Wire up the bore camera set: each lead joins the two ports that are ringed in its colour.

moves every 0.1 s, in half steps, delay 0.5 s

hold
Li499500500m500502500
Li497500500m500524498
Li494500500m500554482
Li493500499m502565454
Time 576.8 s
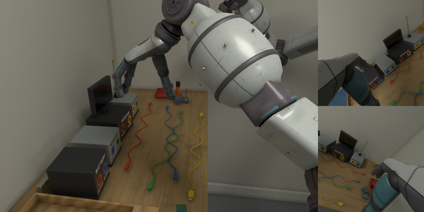C525 R555564539500600500405500533119t521486652i530630654m506630655e657583572 L489566411500600499594500467119t521513652i530370654m506370654e574568323

Lm503546449
Lm502519465
hold
Lm500501492
hold
Ri499500500m500498500
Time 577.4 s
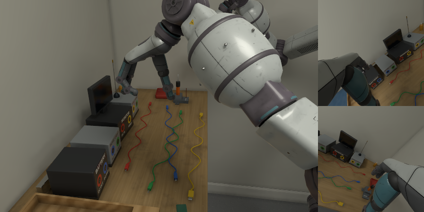C525 R555564539500600500405500533119t521486652i530630654m506630655e657583572 L489566411500600499594500467086t521514652i522374654m508441611e574568323

Ri497500500m500476498
Ri494500500m501446482
Ri493500499m502435454
Rm502454449
Rm502481465
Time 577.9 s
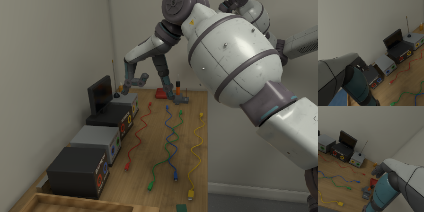C525 R555564539500600500405500533119t521486652i530630654m506630655e657583572 L489566411500600499594500467083t521514652i522374654m508446594e574568323

hold
Rm500499492
hold
B501501500
B502505500
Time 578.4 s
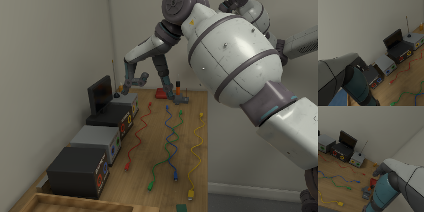C525 R555564539500600500405500533084t521486652i522626654m508555601e657583572 L489566411500600499594500467083t521514652i522374654m508446593e574568323

B504511500
B507517500
B509522500
B511526500
B512530500
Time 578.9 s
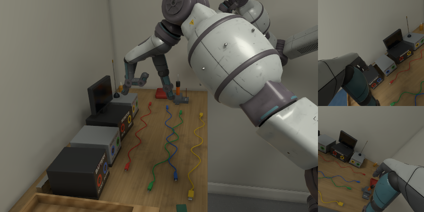C525 R555564539500600500405500533083t521486652i522626654m508554594e656583572 L489566411500600499594500467083t521514652i522374654m508446593e573568322

B514533500
B515536500
B515537500
B515538499
B516538499
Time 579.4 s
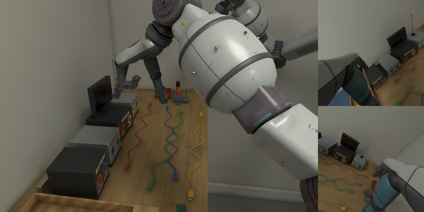C525 R546564529500600500405500533083t521486652i522626654m508554593e648583562 L480566401500600499594500467083t521514652i522374654m508446593e565568313

B516537500
B515535500
B513533500
B512530500
B510526500
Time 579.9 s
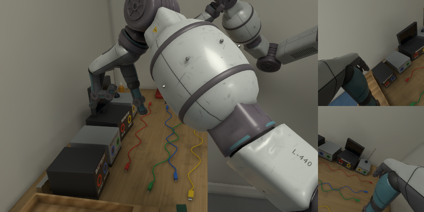C525 R532564513500600500406500533083t521486652i522626654m508554593e634583547 L466566385500600499594500466083t521514652i522374654m508446593e551568297

B509521500
B507515500
B504510500
hold
hold
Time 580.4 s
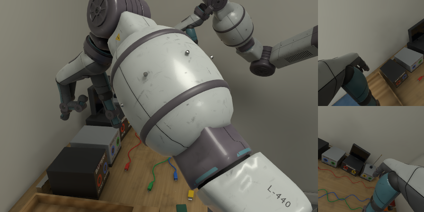C525 R520564499500600500406500533083t521486652i522626654m508554593e622583534 L454566372500600500594500467083t521514652i522374654m508446593e539568284

hold
hold
hold
hold
hold
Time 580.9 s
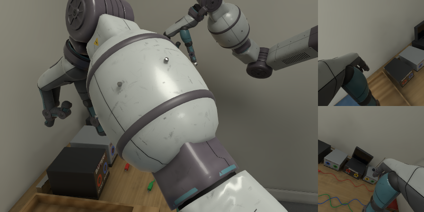C525 R516564496500600500406500533083t521486652i522626654m508554593e619583530 L451566368500600499594499466083t521514652i522374654m508446593e536568280

hold
hold
hold
hold
R492518481494500501500t500502501i500497501e514494509
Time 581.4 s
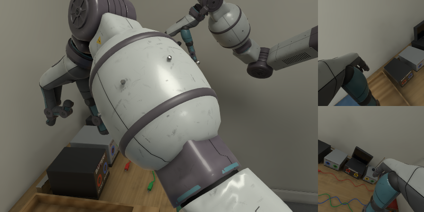C525 R517564496500600500406500533083t521486652i522626654m508554593e619583530 L451566368500600499594499467083t521514652i522374654m508446593e536568280

R486538460487500505500t500506501i500493500e519506504
R482558440483502506500t500509501i500491500e513532485
R477570425481502506500t500511501i500491499
R471572416481500508500t500511501i499491500
R470570414483500507500i500490500
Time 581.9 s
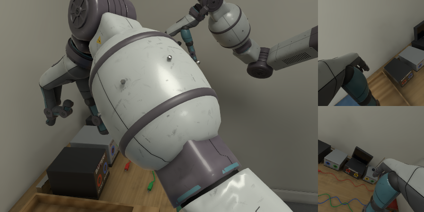C525 R516565495499600498406500533082t521487652i522625654m508554593e620582530 L451566368500600499594500467083t521514652i522374654m508446593e536568280

R473572416485500507500t500504499i500489496
R473572416485500507500t500506499i501490489
R473572416485502505500t500509499i502491485
R473572416485502505500t500508498i503492486
R473572416485500507500t500509492i502491492
